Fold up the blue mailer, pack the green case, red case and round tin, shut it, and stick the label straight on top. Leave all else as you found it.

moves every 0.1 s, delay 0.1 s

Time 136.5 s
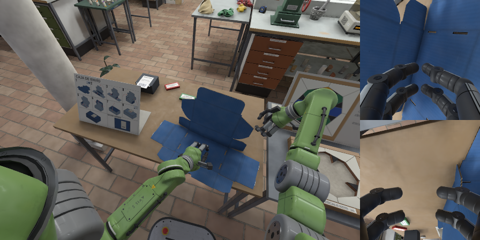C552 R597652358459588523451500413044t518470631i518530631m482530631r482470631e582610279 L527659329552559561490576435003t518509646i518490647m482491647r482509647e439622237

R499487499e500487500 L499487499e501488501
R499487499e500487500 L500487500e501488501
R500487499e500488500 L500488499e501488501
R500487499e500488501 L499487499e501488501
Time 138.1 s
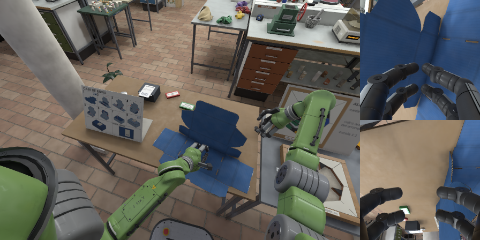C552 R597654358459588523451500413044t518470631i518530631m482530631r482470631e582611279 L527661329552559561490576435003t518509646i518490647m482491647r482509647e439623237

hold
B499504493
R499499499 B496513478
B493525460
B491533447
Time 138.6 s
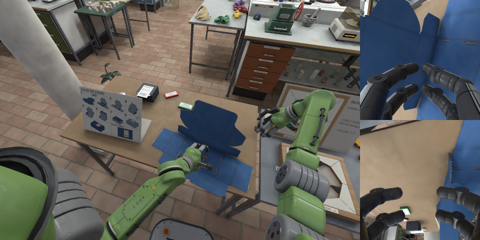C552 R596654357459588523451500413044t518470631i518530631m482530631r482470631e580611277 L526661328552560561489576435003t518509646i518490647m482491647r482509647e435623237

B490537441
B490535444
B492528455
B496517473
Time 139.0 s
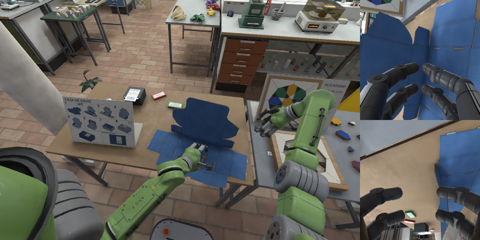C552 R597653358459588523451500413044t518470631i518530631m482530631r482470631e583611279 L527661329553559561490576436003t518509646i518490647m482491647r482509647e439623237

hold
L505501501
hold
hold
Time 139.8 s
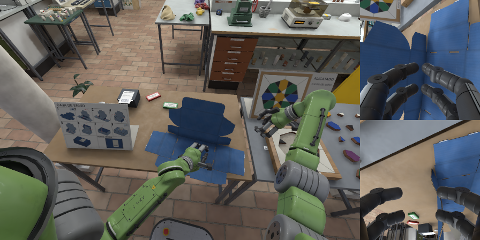C552 R597653358459588523451500413044t518470631i518530631m482530631r482470631e583611279 L527661329552559561490576435003t518509646i518490647m482491647r482509647e439623237

hold
hold
R490503486501499498500 L496502503500506504500e507504499
R479507472501497495500 L492505508501514508500e514508500
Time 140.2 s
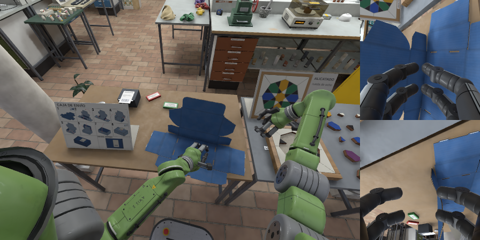C552 R597654357459588523451500413044t518470631i518530631m482530631r482470631e581612277 L527661329552560561489575435003t518509646i518490647m482491647r482509647e439623236

R469511460501496493500e485514482 L489506512502520511500e520514505
R464513455502495492500 L488506515502523513500e524513513
R461516451502495491500e464532450 L488507517502525514500e515505511
R461517450502494492500e480519472 L488509517502526515500e523505529
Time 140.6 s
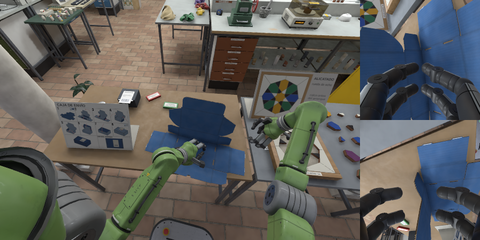C552 R585659341468592524457508410044t518470631i518530631m482530631r482470631e567624258 L523664335558567546458573445003t518509646i518490647m482491647r482509647e449627241

R462515451501494492500 L489509518501527515500
R461517451502495491500 L489509519501527515500
R459518456502495492500 L488508518502526516500
R456519462501496492500 L488509517502526516500
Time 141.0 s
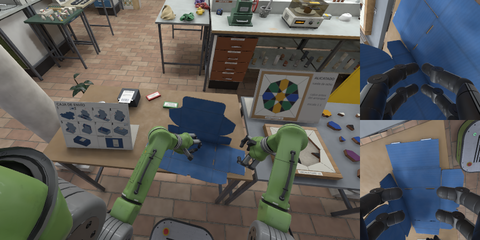C552 R569665321479595524465516408044t518470631i518530631m482530631r482470631e554631236 L519668342556579526427562470003t518510646i518490647m482491647r482509647e456627256

R451521473502497492500 L489509517502526516500
R447523483502499492500 L489510517501525515500
R444525489503500492500 L490512518501523514500
R444526493504500492500 L491515518501521513500
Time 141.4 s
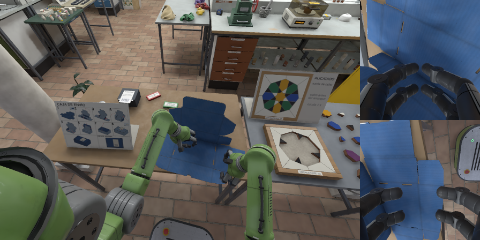C552 R548674312490596526470522407044t518470631i518530631m482530631r482470631e552635220 L514673349544589509410544503003t518510646i518490647m482491647r482509647e462625273

R447528495504500493500 L493520519501518511500
R454529497504501494500 L494524519500513508500
R467530500505501496500 L496526517499507505500
R480529502505500497500 L497526515499503502500
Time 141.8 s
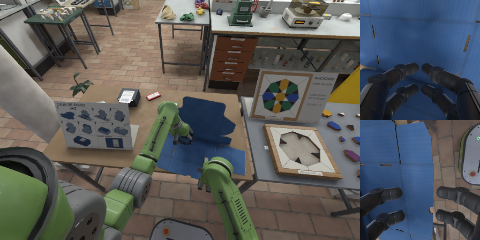C552 R527686311501595532472531409044t518470631i518530631m482530631r482470631e555638220 L511682357533594499409532525003t518510646i518490647m482491647r482509647e466624285

R492526502505500498500 L499528509
R498523501506501499500 L500530502
R501520500507501499500 L500527498
R501516499507500499500 L500522498
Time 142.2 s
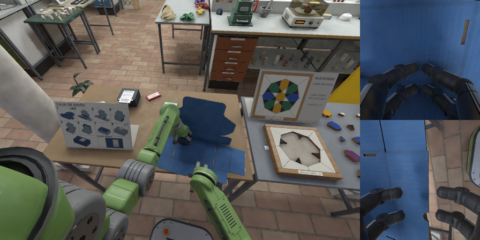C552 R524697312505592539472539412044t518470631i518530631m482530631r482470631e557640218 L510694360532595497409531526003t518510646i518490647m482491647r482509647e467626289

R500509499 L500514498
R500504500502500500500 Lt500506504
Lt500508505i500501500
R501500501 Lt500510506r500504502
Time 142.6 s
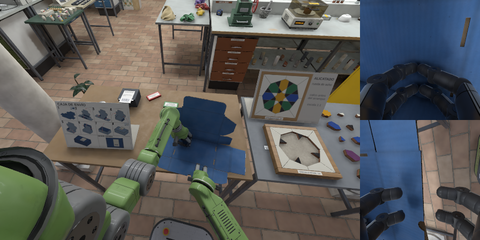C552 R525701313506590544473544414044t518470631i518530631m482530631r482470631e558640219 L510697362532595499409531527000t519503643i518489647m482491647r482506645e468627291

Lt499511506i500502500r500505502
Lt499513506
R501500501 Lt499514507r500506503
R502500501 Lt499515507
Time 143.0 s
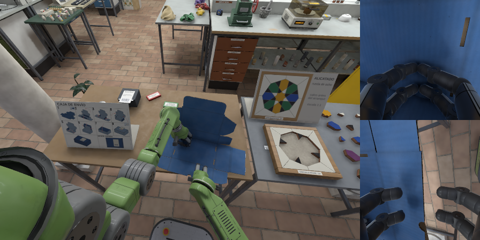C552 R525701313506590544473544414044t518470631i518530631m482530631r482470631e558640218 L510696362532595498409531527000t519503643i518490647m482491647r482507646e468626291

Lt499517507r500507502
Lt499517507r500507502
Lt499518507
Lt499519508
R501502504501500500500 L499512497t499520508
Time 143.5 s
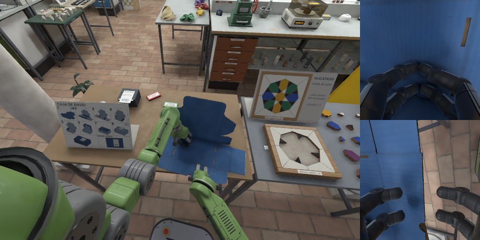C552 R525701313506590544473544414044t518470631i518530631m482530631r482470631e558640218 L511696362532595498409531527000t519505644i518490647m482491647r482509646e467626291

R503504509503500499500 Lt499521508r500506503
R504504515 L498512496t498522508
R505501519499500500500 Lt498523508
R504497517495500502500 L498513497t498524507
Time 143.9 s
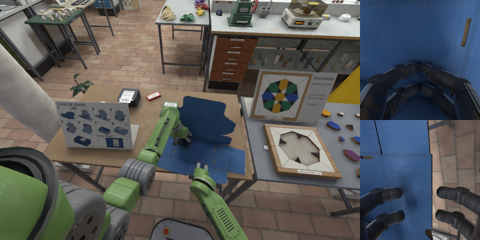C552 R526702318506589546473546415044t518470631i518530631m482530631r482470631e556641221 L510696362532595498409531526000t518505645i518490647m482491647r482510647e467626291

R502492511493500502500
R501489507492500502500
R501488507491499502500 Lt499525507
R501486508493499502500m500498499 L498513497500500501500r500505502
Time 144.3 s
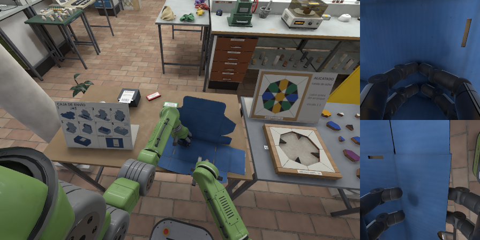C551 R527698321503593536472535411045t518470631i518530631m482532632r482470631e552641228 L510696362532595499409532526000t518505645i518490647m482491647r482510647e467626291

R501481508499500500500 Lt499526507
R501477510505501499500m500496498
R502476513507501498500i500498499m500495498
R503478518m500494498 Lt499527508
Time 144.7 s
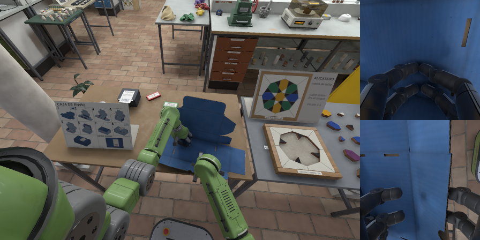C552 R528691324504592538472537412046t518470631i518532632m482533632r482470631e552640229 L510696362532595499409531526000t518506645i518490647m482491647r482510647e467626291

R504481523499500500500m500494497
R506486527494500502500i500497498m500493497
R507491530490500503500i500496498m500493497
R507494531489500503500 Lt499527508r500504502
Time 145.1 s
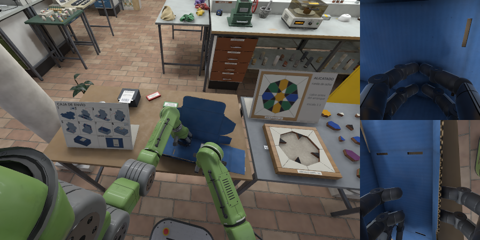C551 R531685334502594533472532410045t518470631i518531631m482531630r482470631e548638240 L510696362532595499409531526000t518506645i518491647m482491647r482510647e467626291

R507498531490500503500m500494498
R506503528491499502500 Lt499528508r500503502
R506507524492499502500i500496499m500495499 Lt499528507
R504510518494500502500 Lr500503501
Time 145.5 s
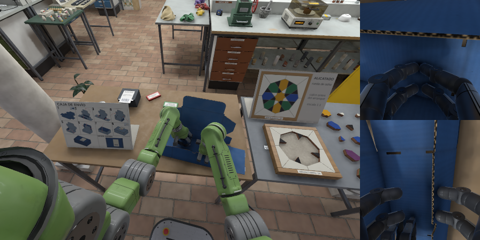C552 R533686344499598520472519406045t518470631i518531630m482529630r482470631e547634257 L510696362532595499409531526000t518506645i518491647m482491647r482510647e467626291

R503511512496500501500 Lt499528507
R502511508m500496499 Lr500503501
R501511506498500500500
R501512505498500501500m500498500
